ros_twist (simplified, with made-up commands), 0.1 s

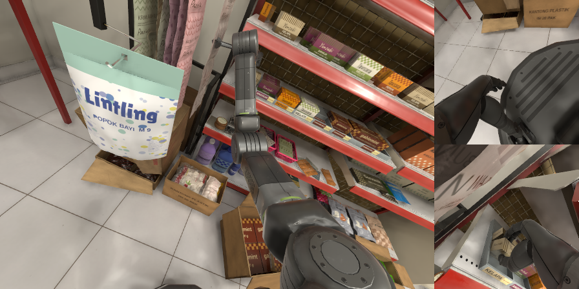R 626 -704 816, -3 -51 -86, 44 -78 45, 33, tips 14 24 124, 22 72 125, 6 72 125, -10 42 56, -22 41 52. L 170 131 304, -35 -13 -93, -91 28 31, 96, tips 15 12 123, 21 -106 124, 4 -106 125, -13 -107 122, -28 -104 102. Base. Head -48 29. Camera 288 -69 1048, 30 -65 -70, -66 -67 34

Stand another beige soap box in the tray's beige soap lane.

right_twist: {linear: {x: 0.006, y: -0.001, z: 0.023}, angular: {x: -0.17, y: -0.11, z: 0.00}}
right_gripper: {position: 0.044}
right_thumb: {thumb_x: 0.001, thumb_y: -0.026, thumb_z: 0.001}
right_index: {index_x: 0.010, index_y: 0.012, index_z: 0.000}
right_middle: {middle_x: 0.000, middle_y: 0.015, middle_z: -0.002}
right_ring: {ring_x: -0.010, ring_y: 0.015, ring_z: 0.035}
right_little: {little_x: 0.000, little_y: 0.000, little_z: 0.000}
left_twist: {linear: {x: 0.000, y: 0.000, z: 0.000}, angular: {x: 0.00, y: 0.00, z: 0.00}}
left_gripper: {position: 0.096}
left_thumb: {thumb_x: 0.000, thumb_y: 0.000, thumb_z: 0.000}
left_index: {index_x: 0.000, index_y: 0.000, index_z: 0.000}
left_middle: {middle_x: 0.000, middle_y: 0.000, middle_z: 0.000}
left_ring: {ring_x: 0.000, ring_y: 0.000, ring_z: 0.000}
left_little: {little_x: 0.000, little_y: 0.000, little_z: 0.000}
cmd_vel: {linear: {x: 0.000, y: 0.000}, angular: {z: 0.00}}
head: {pan: 0.00, tilt: 0.00}
